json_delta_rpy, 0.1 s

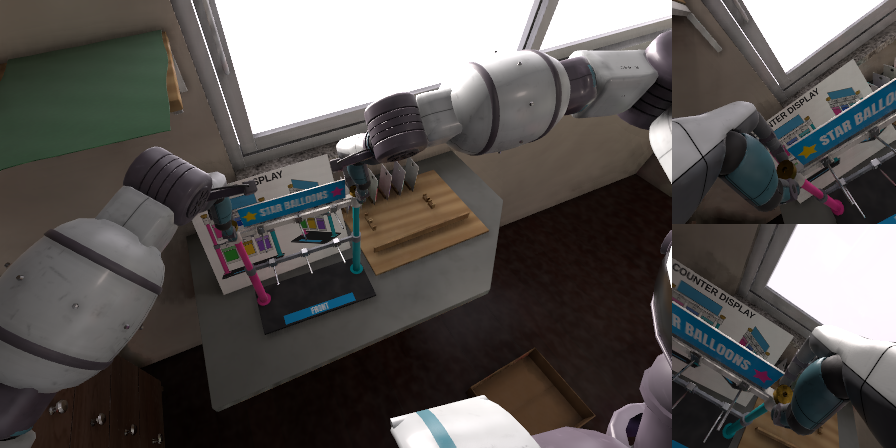R 654 152 339, 0 -1 -100, 99 15 0, 14, tips 20 33 153, 23 80 155, 9 54 82. L 617 433 339, 0 -1 -100, -99 -10 0, 14, tips 24 -32 153, 24 -80 155, 8 -54 81. Base. Camera 132 279 865, 63 -9 -77, -21 -98 -5

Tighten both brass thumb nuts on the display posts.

{"right": {"position": {"x": 0.2, "y": 0.7, "z": -0.2}, "rotation": {"roll": -0.1, "pitch": 0.1, "yaw": 9.8}, "grip": 0.12, "thumb": {"thumb_x": 0.3, "thumb_y": -1.9, "thumb_z": 0.0}, "index": {"index_x": 0.0, "index_y": 2.1, "index_z": 0.4}}, "left": {"position": {"x": -0.6, "y": -0.2, "z": 0.6}, "rotation": {"roll": 0.0, "pitch": -0.1, "yaw": 9.9}, "grip": 0.13, "thumb": {"thumb_x": -0.1, "thumb_y": 1.4, "thumb_z": 0.1}, "index": {"index_x": -0.5, "index_y": -1.2, "index_z": 0.0}}}
